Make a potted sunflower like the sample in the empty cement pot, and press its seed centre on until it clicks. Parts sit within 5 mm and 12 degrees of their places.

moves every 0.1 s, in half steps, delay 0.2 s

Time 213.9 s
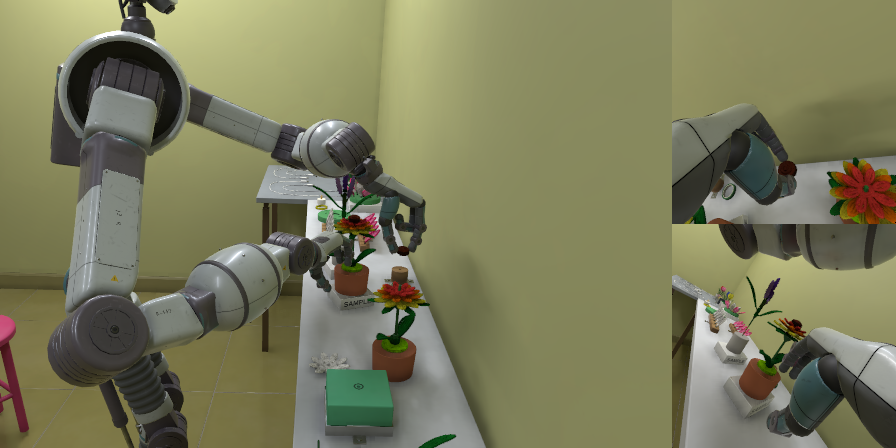C518 R504641574530584546545446571066t521515654i533601655m509601655e416612435 L542609548507598481407500464013t521467653i523421655m509445586e472578655

L486508409500514500500e534434448
L490506428498510499500e521464454
L493506449497506500500e509492465
L497500476
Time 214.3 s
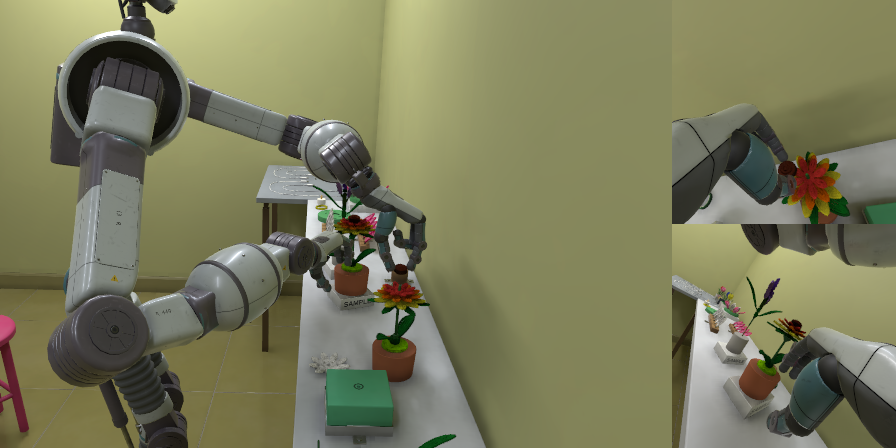C518 R504641574530584546545446570066t521515654i533601655m509601655e416612435 L538612524505598481403500476013t521467653i523422655m509445586e479569642

L498498493500502500500
hold
hold
L502502501
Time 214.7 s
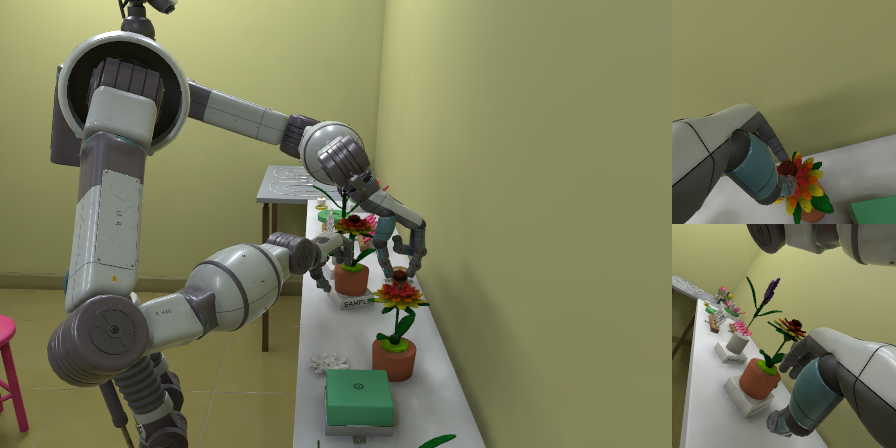C518 R504641574530584546545446570066t521515654i533601655m509601655e416612435 L537612519505598480403500478013t521467653i523422655m509445586e480568637

L502506501
L502510501
L500512500
L500512500
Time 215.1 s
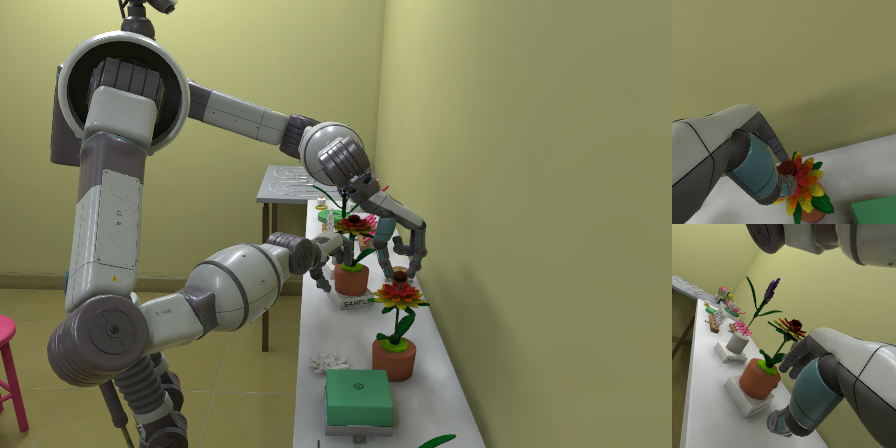C518 R504641574530584546545445570066t521515654i533601655m509601655e416612435 L538613519505598480402500478013t521467653i523422655m509445586e480568637

L500512500
L502512501
L500512500
L500510500
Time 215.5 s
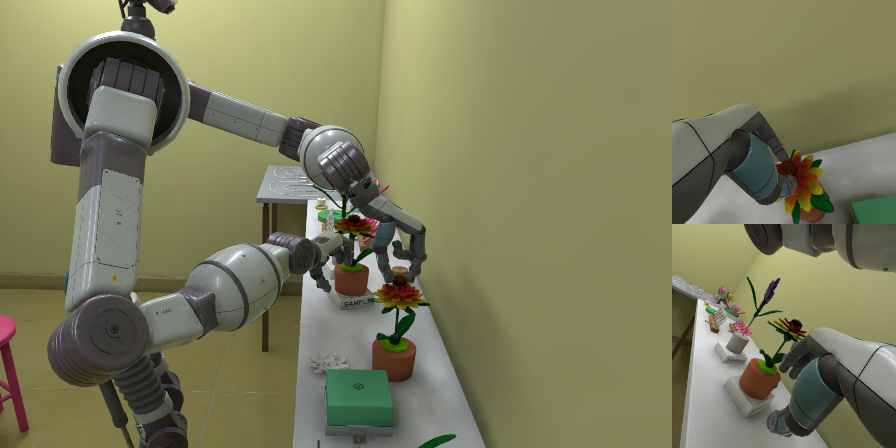C518 R504641574530584546545446570066t521515654i533601655m509601655e416612435 L538615519505598480402500478013t521467653i523422655m509445586e479569637

L500506500
hold
hold
Lt501497500i500502500
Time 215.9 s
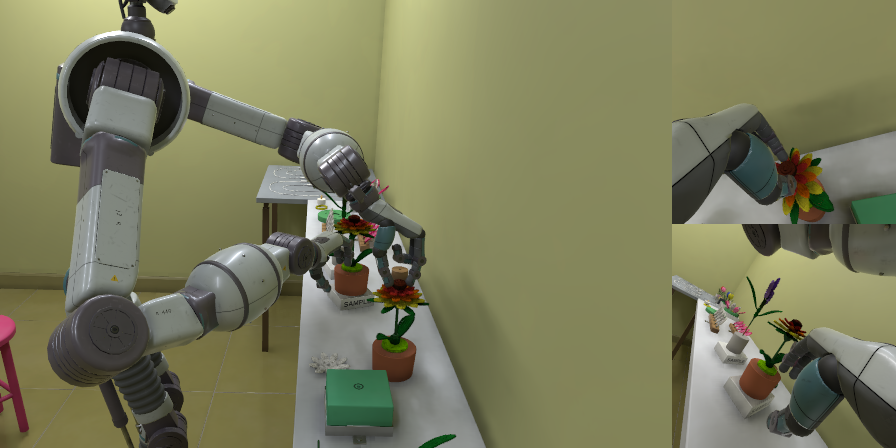C518 R504641574530584546545445570066t521515654i533601655m509601655e416612435 L538617519505598480402500478013t521467653i523422655m509445586e479571637

Lt500499500i500501500
L500498500t500501500i500499500
hold
Lt500501500i500499500
Lt500501500i500499500
